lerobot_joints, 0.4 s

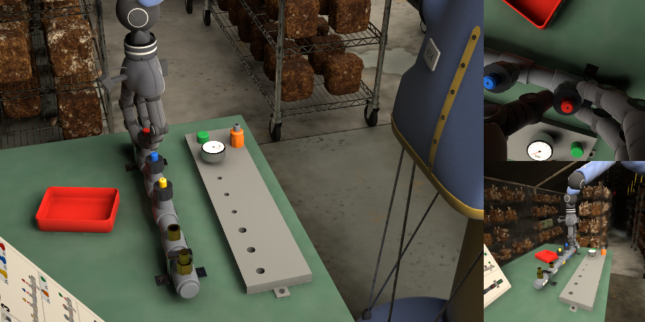R joints 132 24 -133 113 -55 26 -115, 712 -119 84, 1 0 -100, 30 -95 0, 24, tips 0 -23 176, 15 24 178, -15 23 177. Torso joints 571. Camera 832 1075 862, -21 -79 -58, -97 25 1
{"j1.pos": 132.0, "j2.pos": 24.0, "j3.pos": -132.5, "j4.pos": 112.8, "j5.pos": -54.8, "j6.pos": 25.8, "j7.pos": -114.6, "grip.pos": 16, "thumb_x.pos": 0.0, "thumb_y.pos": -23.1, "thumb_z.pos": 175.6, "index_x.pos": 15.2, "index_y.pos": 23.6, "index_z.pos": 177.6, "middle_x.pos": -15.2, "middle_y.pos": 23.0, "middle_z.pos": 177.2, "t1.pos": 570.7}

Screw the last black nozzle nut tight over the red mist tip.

{"j1.pos": 128.6, "j2.pos": 26.2, "j3.pos": -127.6, "j4.pos": 111.9, "j5.pos": -60.4, "j6.pos": 24.6, "j7.pos": -69.8, "grip.pos": 6, "thumb_x.pos": 0.0, "thumb_y.pos": 1.7, "thumb_z.pos": 164.7, "index_x.pos": 15.2, "index_y.pos": 2.6, "index_z.pos": 169.7, "middle_x.pos": -15.2, "middle_y.pos": 4.1, "middle_z.pos": 170.2, "t1.pos": 571.6}
